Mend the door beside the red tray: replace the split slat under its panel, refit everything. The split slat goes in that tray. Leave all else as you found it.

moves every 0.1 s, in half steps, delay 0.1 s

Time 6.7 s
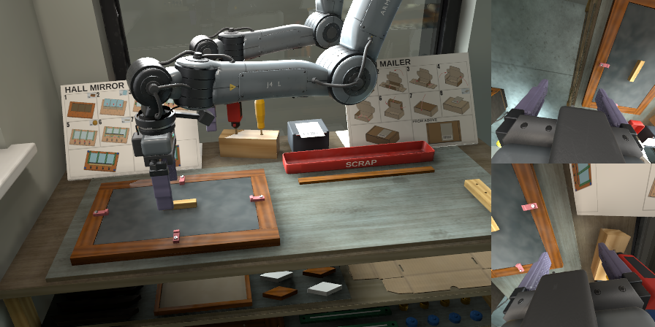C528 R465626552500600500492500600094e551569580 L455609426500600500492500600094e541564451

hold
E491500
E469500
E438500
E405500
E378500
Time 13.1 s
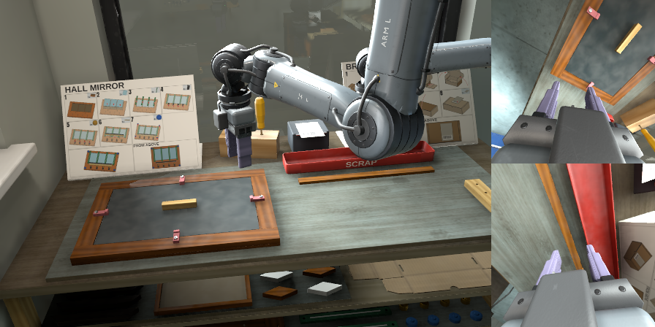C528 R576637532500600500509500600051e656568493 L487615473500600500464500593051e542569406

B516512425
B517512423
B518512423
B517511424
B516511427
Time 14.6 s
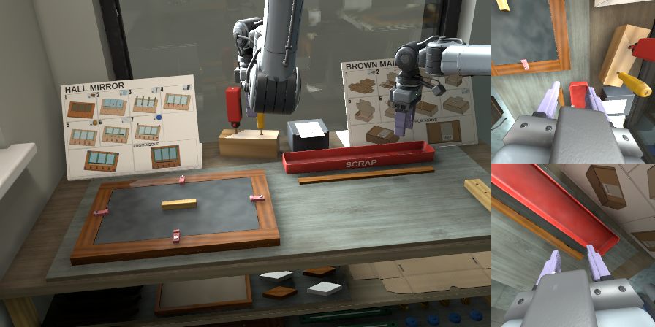C528 R604637542500600500561500579051e650568466 L497615540500600500519500598051e508569453

hold
hold
L505500536
L510500571
L512498597
L513498603
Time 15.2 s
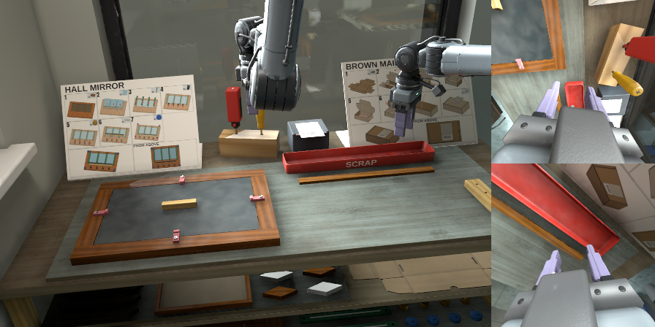C528 R604637542500600500561500579051e650568466 L498615550500600500519500598051e509569466

L515498607
L513498605
L511500587
L507498564
L505500534
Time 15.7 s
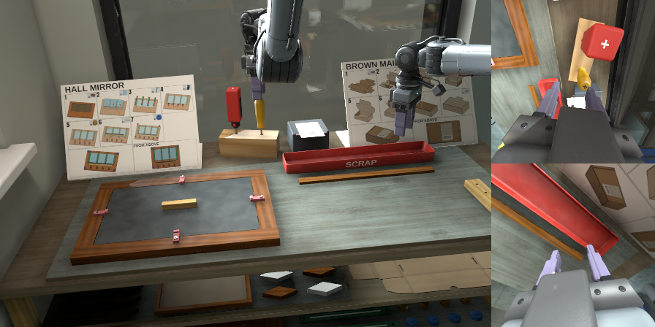C528 R604637542500600500561500579051e650568466 L502614576500600499519501598051e513562491

hold
hold
hold
hold
hold
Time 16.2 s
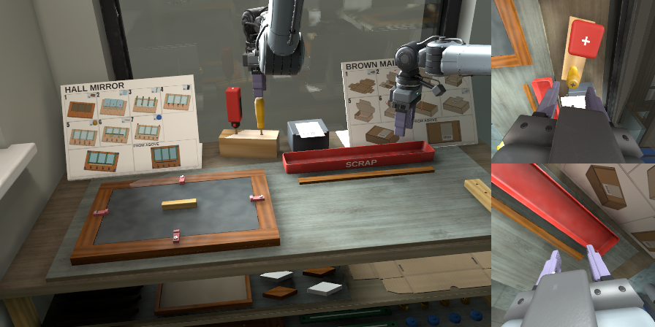C528 R604637542500600500561500579051e650568466 L502614579500600500519500598051e514562492

L500528500500500498500
L500556500500500496500
L500570498
L498570500502502498500
L498564500
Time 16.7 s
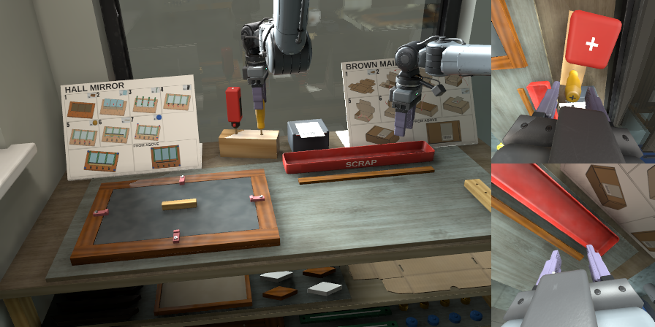C528 R604637542500600500561500579051e650568466 L502628579502600500520500598051e519561493

L498554500500500500460
L498536500500500502460
L500520500502500502460
L500508498502500500460
L500502498500500500467
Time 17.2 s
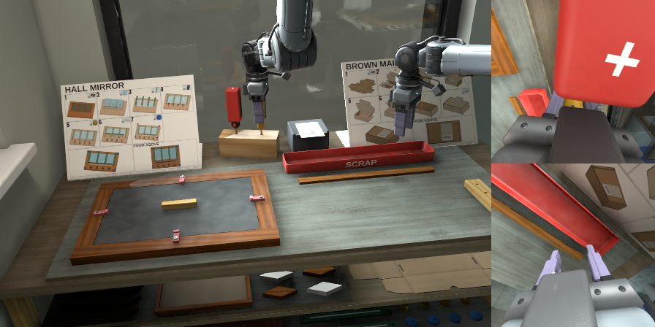C528 R604637542500600500561500579051e650568466 L502637579502600500520499598027e521560495

hold
hold
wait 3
L502486500500500502500
L504468500498500504500
L502446502
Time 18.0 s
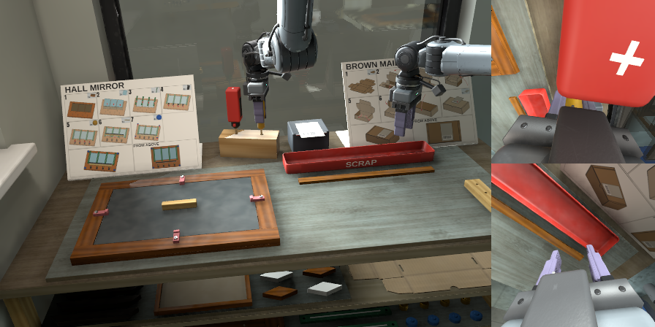C528 R604637542500600500561500579051e650568466 L502635578501600500520500598027e520561494

L500428502
L500424500
L500436494500500500500
L495462468
L491488439
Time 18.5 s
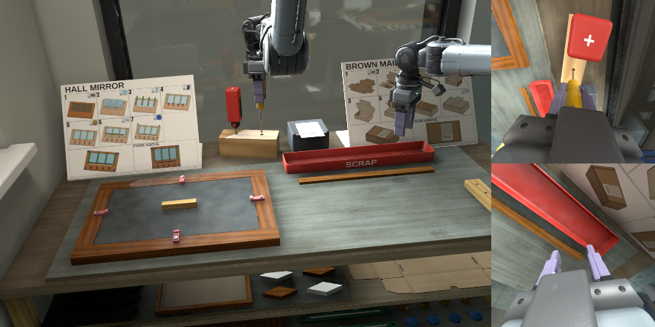C528 R604637542500600500561500579051e650568466 L502618578500600500520500598027e514563489

L489500415500508500500
L488502405500516500500
L488502399498518500500
L494502400498518500500
L517508408500518500500
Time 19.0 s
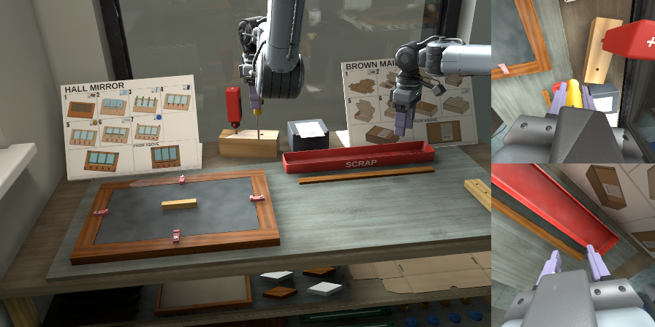C528 R604637542500600500561500579051e650568466 L499617553500600500531500595027e511569463

L542514420500518500500
L568518444498518500500
L582520467498518500500
L577518486500518498500
L557514491500516498500
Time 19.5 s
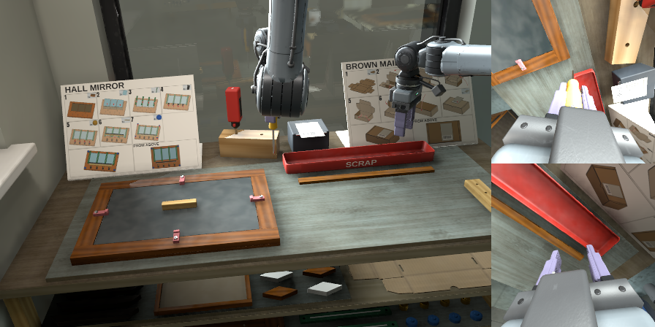C528 R604637542500600500561500579051e650568466 L515622537499600500547501588027e512569449

L530506498500510500500
L510502499
hold
L500500500
B499500501
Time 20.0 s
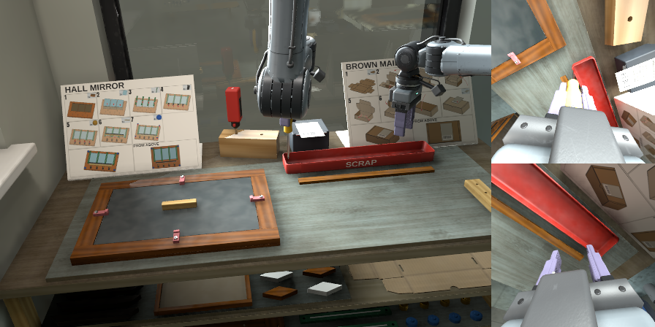C528 R604637542500600500561500579051e650568466 L520623536500600500552500585027e513569449

B492505510
B479512526
L496500494500500500500 B466520541
B458524550
B457524552
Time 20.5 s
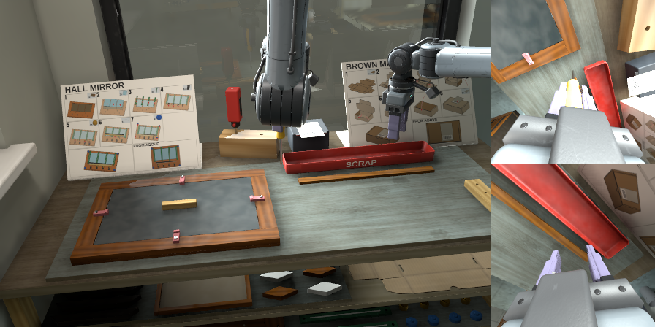C528 R593637532500600500554500584051e645568459 L510623519500600500544500590027e510569427

B462521546
B474515532
B488507514
hold
hold
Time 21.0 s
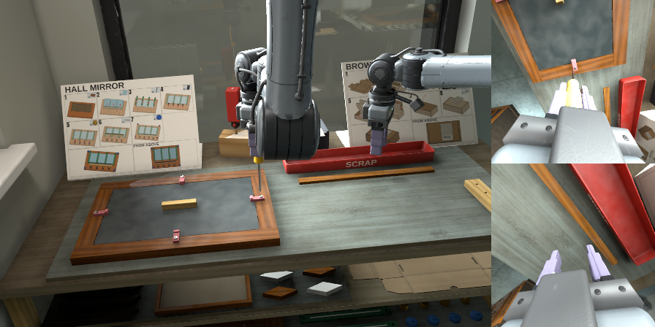C528 R579637516500600500543500590051e641568452 L499623493500600500533500594027e510569406

hold
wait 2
L500500500
hold
hold
L500512502
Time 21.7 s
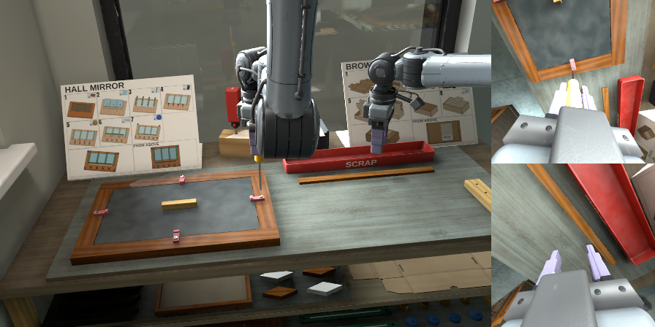C528 R580637517500600500543500590051e641568452 L499623494500600500533500594027e510569407

L498524502
L498522500
L498512500500498500500
L500510498500486500500
L500512498500470500500
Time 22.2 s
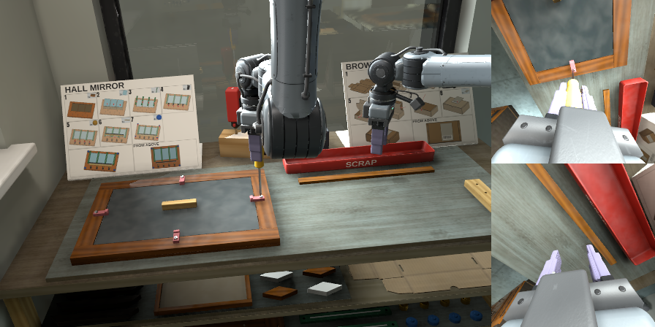C528 R580637517500600500543500590051e641568452 L499627494500600500531500595027e512570407

L501516494500464500500
L503522492502464500500
L503522492502466500500
L503522492500466500500
L503522494498468500500
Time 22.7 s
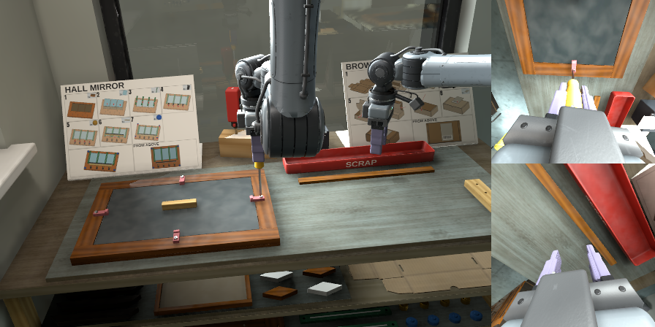C528 R579637517500600500543500590051e641568452 L499627494500600500500500600027e512570408

L503522492500464500500
L501522492500436500500
L503522492500406500500
L501522494498394500500
L501522494498398500500
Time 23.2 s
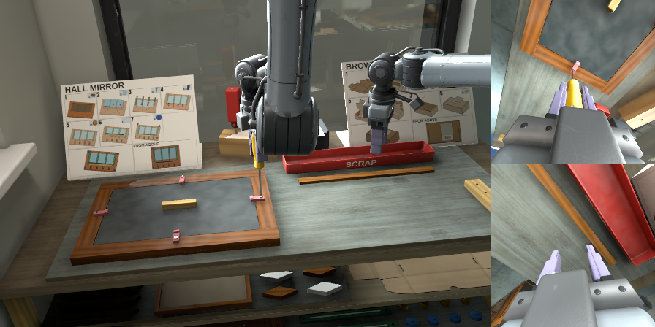C528 R579637517500600500543500590051e641568452 L499627494500600500443500582027e509570412

L501522492500434502500
L503522492
hold
hold
L501516496498506502500
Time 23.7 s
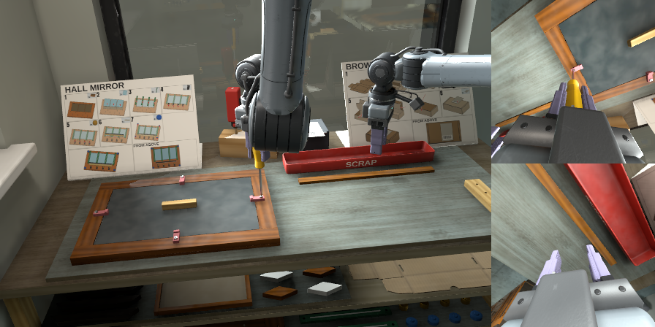C528 R579637517500600500543500590051e641568452 L499627494501600500416500554027e508570413

L501512496498512502500
L501510496
L501510496500508502500
L501512496500536502500
L499514496500568502500
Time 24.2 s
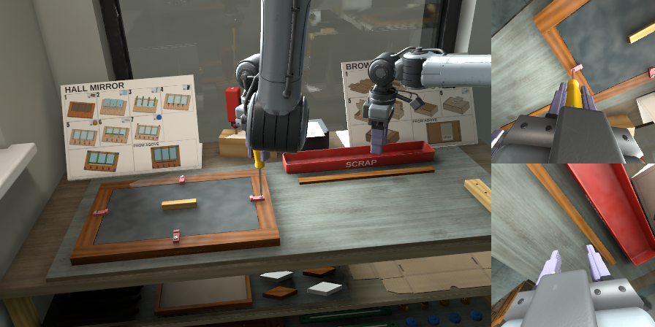C528 R580637517500600500543500590051e641568452 L499627494500600500422500563027e508570413

L499514496500582502500
L501514496500584502500
L501514496500586502500
L501514496498586502500
L501514496498586500500
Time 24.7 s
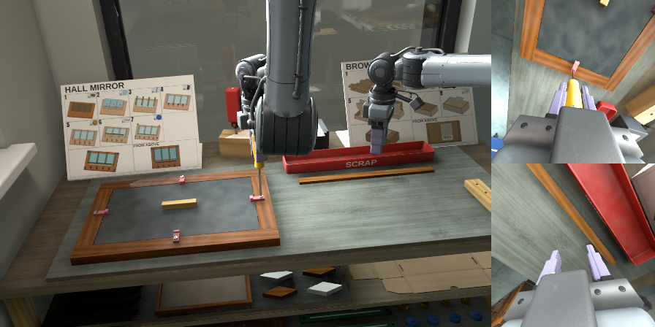C528 R579637517500600500543500590051e641568452 L499627494500600500488500599027e511570409

L501514496500580500500
L501514494500550500500
hold
hold
hold
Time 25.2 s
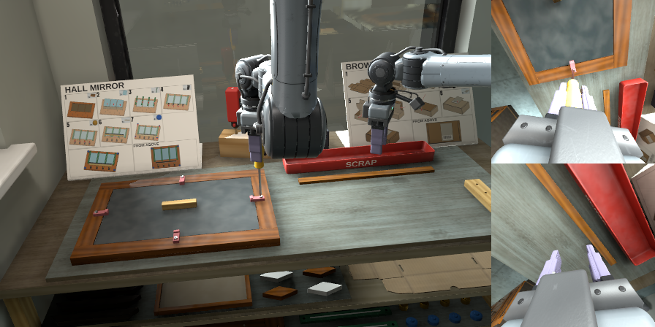C528 R579637517500600500543500590051e641568452 L499627494500600500533500595027e513570407

L502518496
L502522496
L503528494500486502500
L503534490500470502500
L504540486500464500500
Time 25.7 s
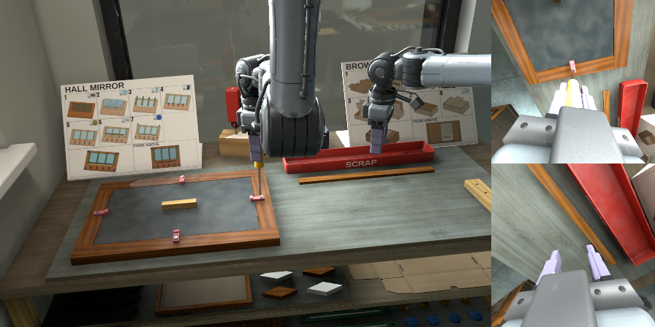C528 R579637517500600500543500590051e641568452 L499627494499600499526501597027e511569408

L504544484500464500500
L506544485500464500500
L506540485500466500500
L506534487498468500500
L504532488498470500500
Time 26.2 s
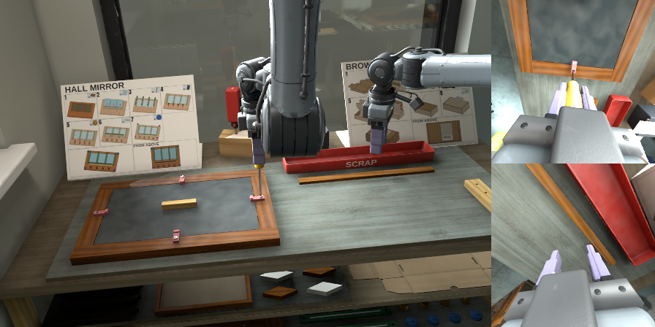C528 R579637517500600500543500590051e641568452 L499629494499600501493499600027e512570408

L504532488498470500500
L504532488498464500500
L503532490498442500500
L503532490498418500500
L503530490498408500500
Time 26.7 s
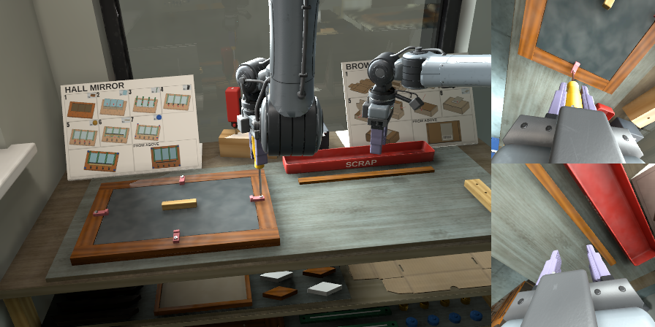C528 R579637517500600500543500590051e641568452 L499629494500600501453499588027e512570411

L503530490498412502500
L504530488498444502500
hold
hold
hold
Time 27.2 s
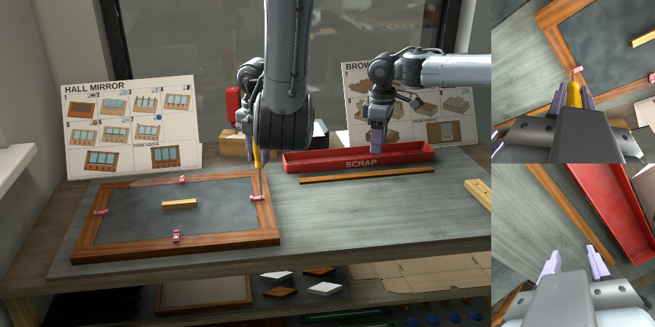C528 R579637517500600500543500590051e641568452 L499629494500600500416500554027e510570414

L500508498498506500500
L498490504500518500500
L498486504500544500500
L498488504500570500500
L500498500500582500500
